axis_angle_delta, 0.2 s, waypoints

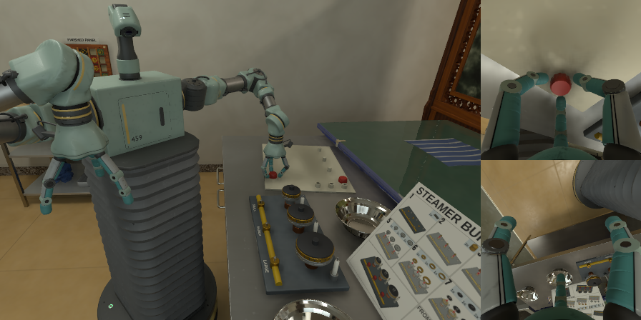R 367 -264 317, 0 0 -100, 0 100 0, 142, tips 0 -82 147, 71 41 147, -71 41 147. L 252 474 31, 0 0 -100, 93 38 0, 45, tips 0 30 146, 27 -15 146, -26 -15 146. Base. Camera 919 -395 641, -63 63 -45, 70 72 2

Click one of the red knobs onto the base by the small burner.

right position: 0.0 -0.1 0.0
left position: 0.1 0.0 0.0; rotation: -0.72 -0.69 0.04 0.3; gripper: 1.7; thumb: 0.0 -1.0 -0.1; index: -1.1 0.6 -0.2; middle: 1.1 0.6 -0.2
base: 0.0 0.0 0.0
